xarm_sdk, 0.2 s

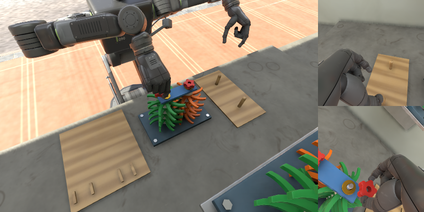R 584 -59 226, 0 1 -100, 100 10 0, 19, tips 15 23 124, 15 69 125, 6 45 63, -10 43 56, -22 42 51. L 486 352 234, 29 -41 -87, -81 -58 0, 33, tips 15 -14 124, 15 -80 125, 7 -43 74, -10 -40 66, -21 -39 60. Base. Camera 905 -223 626, -54 26 -80, 46 89 -1
right.set_servo_cartesian([583.8, -58.7, 226.0, -179.9, -0.4, 95.7])
right.set_gripper_position(167)
right.move_thumb(15.1, 23.4, 124.3)
right.move_index(15.2, 69.4, 125.2)
right.move_middle(6.3, 45.0, 62.6)
right.move_ring(-10.0, 43.3, 55.7)
right.move_little(-21.7, 41.9, 51.1)
left.set_servo_cartesian([485.8, 351.5, 234.4, 180.0, -30.0, -54.6])
left.set_gripper_position(290)
left.move_thumb(14.6, -13.8, 124.2)
left.move_index(14.6, -79.7, 125.3)
left.move_middle(6.6, -43.2, 74.1)
left.move_ring(-9.6, -40.0, 66.1)
left.move_little(-21.4, -39.5, 59.9)
base.move(0.0, 0.0, 0.0)

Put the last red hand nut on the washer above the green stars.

right.set_servo_cartesian([583.5, -47.3, 224.9, -180.4, 0.5, 96.2])
right.set_gripper_position(31)
right.move_thumb(17.0, 43.2, 119.2)
right.move_index(18.3, 48.9, 119.3)
right.move_middle(6.3, 45.0, 62.5)
right.move_ring(-10.2, 43.6, 55.4)
right.move_little(-20.9, 41.5, 51.2)
left.set_servo_cartesian([485.9, 352.1, 234.2, 179.9, -30.1, -54.5])
left.set_gripper_position(291)
left.move_thumb(14.7, -14.3, 124.2)
left.move_index(14.6, -79.9, 125.3)
left.move_middle(6.6, -43.2, 74.2)
left.move_ring(-9.6, -40.0, 66.2)
left.move_little(-21.2, -39.5, 60.0)
base.move(0.1, 0.0, 0.0)
